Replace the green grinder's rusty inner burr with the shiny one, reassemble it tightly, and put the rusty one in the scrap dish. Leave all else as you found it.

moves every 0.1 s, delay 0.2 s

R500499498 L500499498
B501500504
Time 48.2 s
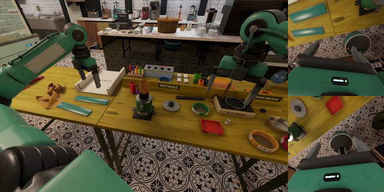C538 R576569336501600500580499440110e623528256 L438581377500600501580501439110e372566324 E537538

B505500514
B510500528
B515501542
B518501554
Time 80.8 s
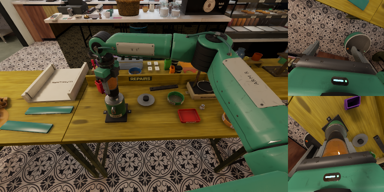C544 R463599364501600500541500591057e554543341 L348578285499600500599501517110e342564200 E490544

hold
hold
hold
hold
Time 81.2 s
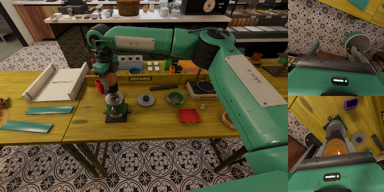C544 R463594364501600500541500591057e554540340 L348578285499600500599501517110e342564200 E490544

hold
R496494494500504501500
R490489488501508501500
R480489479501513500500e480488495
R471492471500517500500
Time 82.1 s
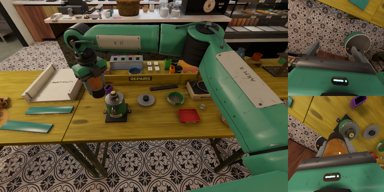C544 R449591351500600500567500574057e544536338 L348578285499600500599501517110e342564200 E490544

R474517473500522500500
R480526479500522500500
R486537485500523501500
R492545490500524500500
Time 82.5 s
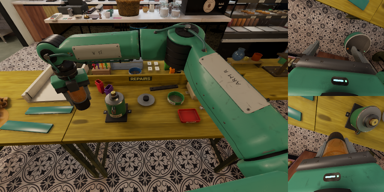C544 R436595340501600500586499551057e530536334 L349578285499600500599501517110e343564201 E490544

R497550494500524500500
R499550498500523500500e492524500
R501546498500520500500e494523500
R501539499500516500500e493520499
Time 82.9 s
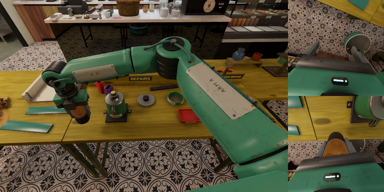C544 R432617335501600500599499514057e524545334 L349578285499600500599501517110e343564200 E490544

R501529499500510501500
R501519499
R502511499
R502507499
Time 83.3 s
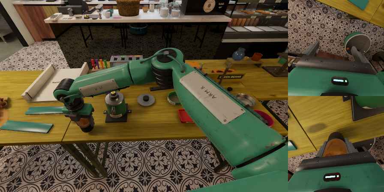C544 R431633335500600500600500494057e522553334 L349578285499600500599501517110e343564200 E490544

R501503499
R501501500
hold
hold
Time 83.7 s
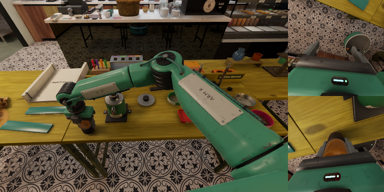C544 R431636335500600500600500494057e522555334 L349578285499600500599501517110e342564200 E490544

R501498499
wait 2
R501500499
R501502499
R501503499
R501503499
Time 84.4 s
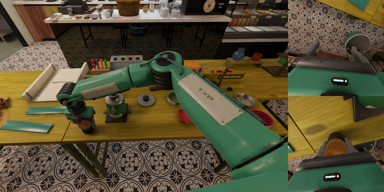C544 R432637335500600500600500494057e522555334 L349578285499600500599501517110e342564200 E490544

R501503499
R501503499
R501499499
hold
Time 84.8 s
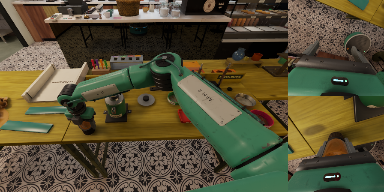C544 R431638335500600500600500494057e522557334 L349578285499600500599501517110e342564200 E490544

hold
hold
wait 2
R501499500500500500515
hold
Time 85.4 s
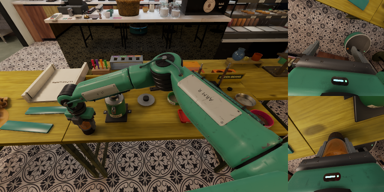C544 R431638335500600500600500494057e522557334 L349578285499600500599501517110e342564200 E490544

hold
hold
hold
R501493499
R502485499499500500500
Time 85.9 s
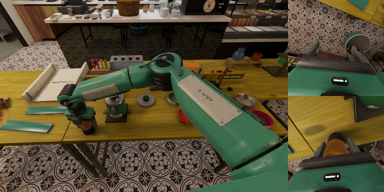C544 R431638335500600500600500494072e522557334 L349578285499600500599501517110e342564200 E490544

R502474499
R501466500
R501460500
R502457499
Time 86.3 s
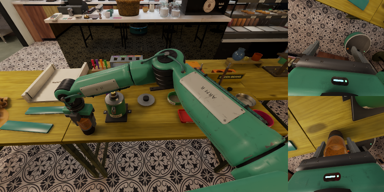C544 R432631335500600499600500494072e523554334 L349578285499600500599501517110e342564200 E490544

R504455501501508499500
R506454504500518499487
R511458509500522500500
R517466514500522500500
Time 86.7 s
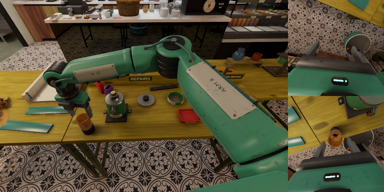C544 R432612336501600500599499485071e525544334 L349578285499600500599501517110e342564200 E490544

R523476520500524500500
R529484526500526499500
R534491530500528499500e526489505
R536496532500530500500
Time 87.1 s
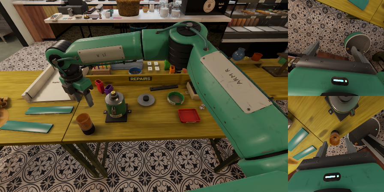C544 R440599343500600500588500452059e532535335 L349578285499600500599500517110e342564201 E490544

R536499532500529500500
R534502530499526500500
R529504525500521500500
R523505519500516500500
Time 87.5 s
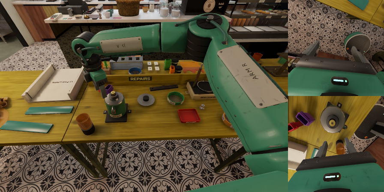C544 R455598357500600499560500420059e544531337 L349578285499600500599501517110e342564200 E490544

R515507512500510499500
R508510506500506499500
R504508501
R502503500
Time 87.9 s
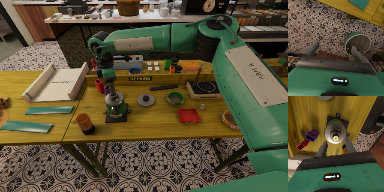C544 R463601364500600499541499409059e552532338 L348578285499600500599501517110e342564200 E490544

hold
R501499499
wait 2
R501507498501500501500
R501515498
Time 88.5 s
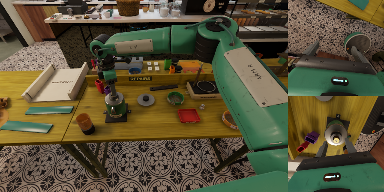C544 R463603365500600499540499408059e552534339 L348578285499600500599501517110e342564200 E490544

R501518498
R501515498
R501508498
hold
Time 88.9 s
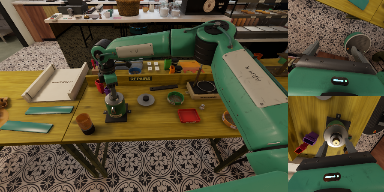C544 R463608365500600500540500408059e553536339 L348578285499600500599501517110e342564200 E490544

hold
R501499500500500500460
R501499500500500500460
R501499499500500500460
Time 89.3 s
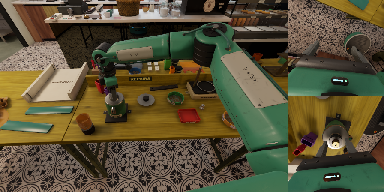C544 R463610364500600500540500409059e552537340 L348578285499600500599501517110e342564200 E490544

R501499499500500500490
R501499499500500500490
R501499499501500500490
hold
hold
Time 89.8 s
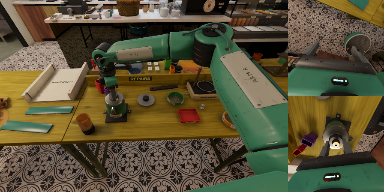C544 R463610364500600500540500408043e552537340 L348578285499600500599501517110e342564200 E490544

hold
hold
R502489499
R502478499
R501472500
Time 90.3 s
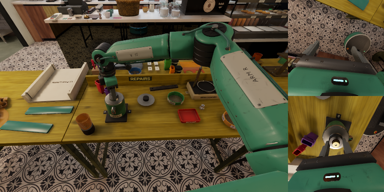C544 R463610364500600500540500409043e552537340 L348578285499600500599501517110e342564200 E490544

R502473499500501500500
R507477495500504500500e505485496
R515484490500508500500
R527490482500514500500
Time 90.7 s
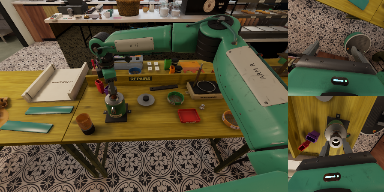C544 R463599364500600501539501408043e553533339 L348578285499600500599501517110e342564200 E490544

R536493475500519500500
R542495471500523500500
R544498469499525500500
R543503470499525500500
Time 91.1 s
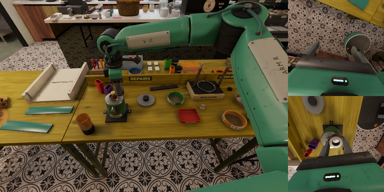C544 R475596356500600501517501401043e564526337 L348578285499600500599500517110e342564200 E490544

R540509472499525499500e533490491
R533518477499524499500
R526526481500523500500
R518537487500523500500
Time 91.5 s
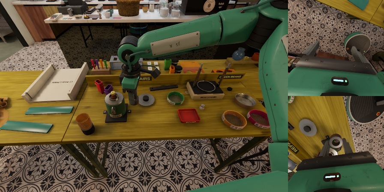C544 R492599344500600501480501402043e581521333 L348578285499600500599501517110e342564200 E490544

R512545491499525500500
R506550495499526499500e490517509
R503551497500525499500e485518510
R501547498501521500500e486521510
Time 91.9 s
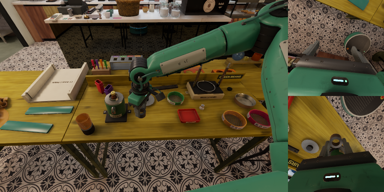C544 R499616340500600500447500415043e586524334 L348578285499600500599501517110e342564200 E490544

R501540499500517501500e488520508
R501529499500510500500e491516506
R501519499e493514505
R500512499e496508503
